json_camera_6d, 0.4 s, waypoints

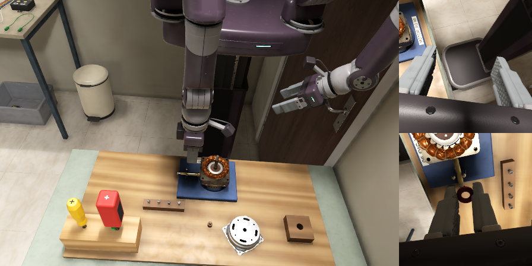R -20 64 808, -7 68 73, -5 72 -69, 21. L 246 -96 836, -67 21 72, 46 -63 62, 72. Base. Camera 800, 7 -67 -73
{"right": {"position": [-0.020, 0.064, 0.808], "rotation": [0.996, 0.083, 0.018, -0.048, 0.724, -0.688], "gripper": 0.021}, "left": {"position": [0.246, -0.096, 0.836], "rotation": [-0.585, -0.744, -0.324, 0.463, -0.634, 0.620], "gripper": 0.072}, "base": [0.000, 0.000, 0.000]}

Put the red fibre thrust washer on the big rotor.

{"right": {"position": [0.054, 0.045, 0.810], "rotation": [0.997, 0.081, 0.016, -0.048, 0.728, -0.683], "gripper": 0.015}, "left": {"position": [0.247, -0.096, 0.836], "rotation": [-0.584, -0.744, -0.324, 0.463, -0.633, 0.621], "gripper": 0.072}, "base": [0.000, 0.000, 0.000]}
